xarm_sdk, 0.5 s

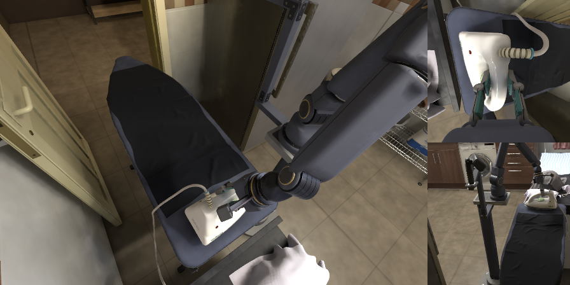R 440 38 998, 24 -39 -89, 0 -92 40, 31. Camera 603 155 1490, -38 -46 -80, -83 55 8
arm.set_servo_cartesian([439.9, 38.3, 998.1, 155.6, -12.7, 5.9])
arm.set_gripper_position(271)

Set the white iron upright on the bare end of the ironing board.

arm.set_servo_cartesian([437.3, 41.3, 988.2, 155.3, -13.4, 5.9])
arm.set_gripper_position(0)
